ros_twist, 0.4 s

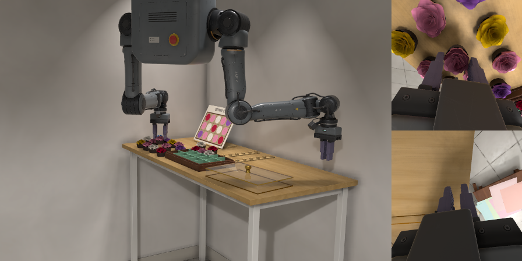R 201 -590 886, 0 0 -100, -28 -96 0, 16. L 372 340 845, 0 0 -100, 30 -95 0, 44. Base. Camera -1684 -1130 1299, 84 51 -16, 52 -85 1

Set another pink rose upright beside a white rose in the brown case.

right_twist: {linear: {x: 0.000, y: 0.000, z: 0.000}, angular: {x: 0.00, y: 0.00, z: 0.00}}
right_gripper: {position: 0.016}
left_twist: {linear: {x: -0.045, y: -0.141, z: 0.095}, angular: {x: 0.00, y: -0.01, z: 0.00}}
left_gripper: {position: 0.040}
cmd_vel: {linear: {x: 0.000, y: 0.000}, angular: {z: 0.000}}
